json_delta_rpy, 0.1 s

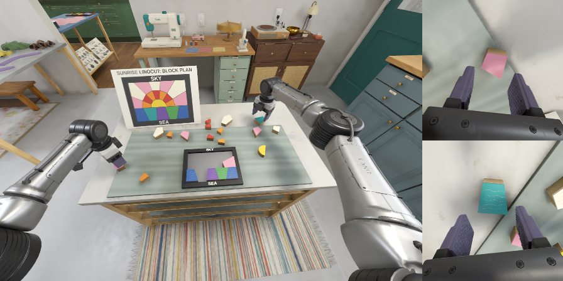R 620 -573 802, 1 0 -100, -98 -21 -1, 64. L 695 155 810, 0 0 -100, 94 35 0, 52. Base. Head -29 51. Camera 227 -37 1318, 55 -31 -77, -49 -87 0

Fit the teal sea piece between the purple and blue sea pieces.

{"right": {"position": {"x": 0.5, "y": 0.8, "z": -4.1}, "rotation": {"roll": 0.1, "pitch": 0.2, "yaw": 0.0}}}
